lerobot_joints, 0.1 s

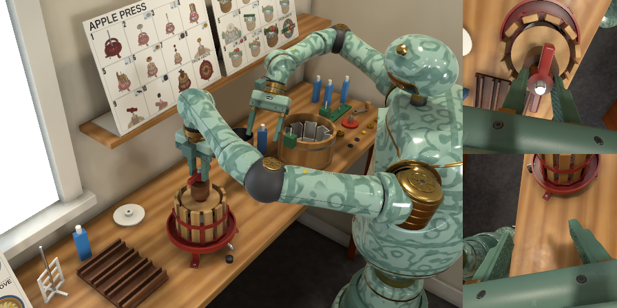R joints 109 48 -96 114 -86 64 -38, 448 -80 254, 8 60 -80, 99 -14 0, 72. L joints 107 21 -92 69 -122 118 -102, 571 139 249, 0 1 -100, -94 34 0, 29. Torso joints 348. Base. Camera 225 1094 1057, 21 -78 -59, -96 -26 1
{"right_j1.pos": 109.2, "right_j2.pos": 48.1, "right_j3.pos": -96.0, "right_j4.pos": 114.1, "right_j5.pos": -85.8, "right_j6.pos": 63.8, "right_j7.pos": -37.9, "right_grip.pos": 66, "left_j1.pos": 107.3, "left_j2.pos": 21.4, "left_j3.pos": -91.7, "left_j4.pos": 68.5, "left_j5.pos": -121.5, "left_j6.pos": 118.3, "left_j7.pos": -102.5, "left_grip.pos": 27, "t1.pos": 348.4, "forward.pos": 0.0, "left.pos": 0.0, "turn_left.pos": 0.0}

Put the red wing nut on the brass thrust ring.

{"right_j1.pos": 109.2, "right_j2.pos": 48.1, "right_j3.pos": -96.0, "right_j4.pos": 113.9, "right_j5.pos": -85.8, "right_j6.pos": 63.9, "right_j7.pos": -38.0, "right_grip.pos": 66, "left_j1.pos": 107.7, "left_j2.pos": 21.1, "left_j3.pos": -93.0, "left_j4.pos": 68.1, "left_j5.pos": -120.1, "left_j6.pos": 116.9, "left_j7.pos": -112.0, "left_grip.pos": 0, "t1.pos": 348.4, "forward.pos": -0.1, "left.pos": -0.1, "turn_left.pos": 0.0}
